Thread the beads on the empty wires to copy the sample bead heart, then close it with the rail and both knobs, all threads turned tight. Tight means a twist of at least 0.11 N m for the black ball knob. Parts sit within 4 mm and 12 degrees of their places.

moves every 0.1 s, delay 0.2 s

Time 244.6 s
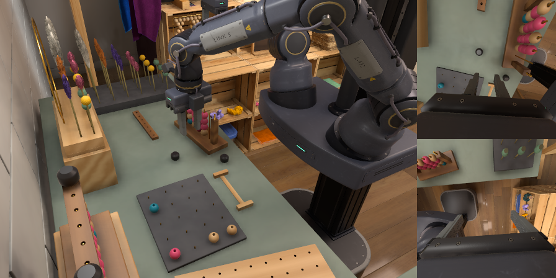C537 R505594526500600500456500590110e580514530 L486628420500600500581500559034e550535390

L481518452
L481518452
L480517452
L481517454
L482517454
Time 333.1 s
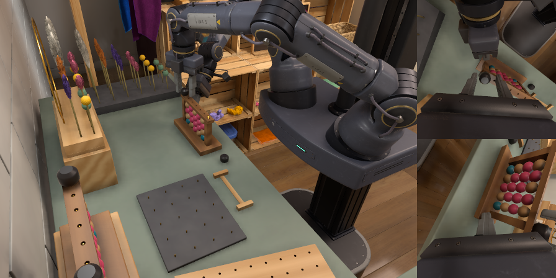C537 R485648479471570435472429436000e537567576 L482624474500600500583500444042e537550420

L513488480500486500500
L517498474500483500500
L518501473500482500500
L518503473500481500500
L517503473500481500500
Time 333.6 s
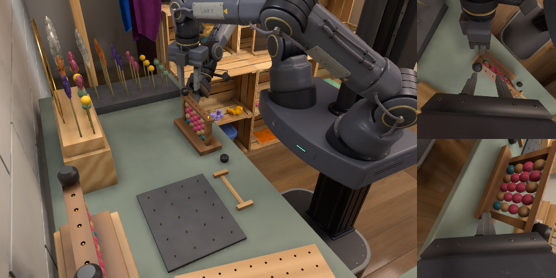C537 R485648479471570435472429436000e537567576 L488616466500600500592500461042e542540411

L517503472500481500500e512486477
L517503472500482500500
L518503473500482500500
L518503474500482499500
L517503473500481499500
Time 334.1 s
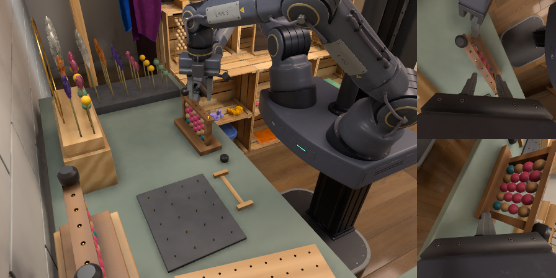C537 R485648479471570435472429436000e536567576 L496618452500600500600500493042e550532399

L517503473500481500500
L517504474500482500500
L516507476500483500500
L515519477500484500500
L514531478500485500500
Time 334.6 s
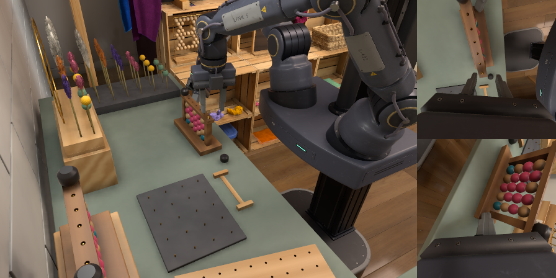C537 R485648479471570435472429436000e536567576 L505620439500600500596500527042e558526392

L513543480500487499500
L511547483500489500500
L509543487500492500500
L507531490500494500500
L504517494
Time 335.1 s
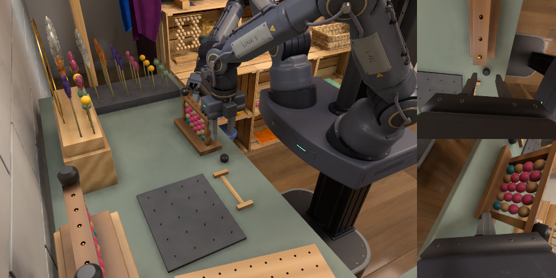C537 R485648479471570435472429436000e537567576 L511639429500600500587500549042e555529391

L502505498
hold
hold
hold
hold
hold
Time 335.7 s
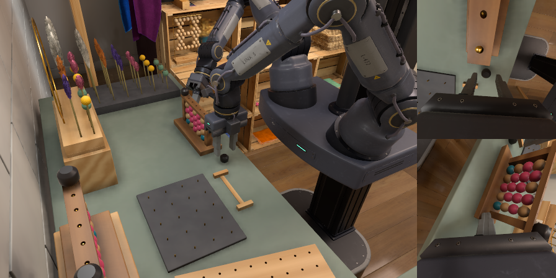C537 R485648479471570435472429436000e537567576 L513645427501600500585500552042e553531391

L500508499
L501515499
L501518499
L501516499
L501510499
L501503499
